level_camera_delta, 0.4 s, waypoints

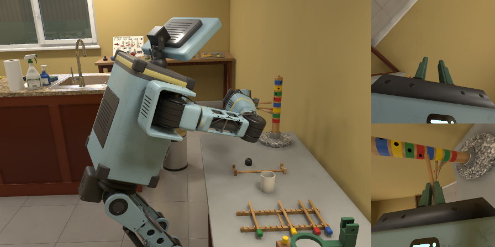R 344 502 1635, 66 35 66, 2 87 -48, 9. L -186 467 2153, 83 38 41, 15 -86 48, 27. Base. Camera 732, -1 34 94, 100 3 0

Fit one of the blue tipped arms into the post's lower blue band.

R502505545498508508492 L500500500500500500500 B500500500
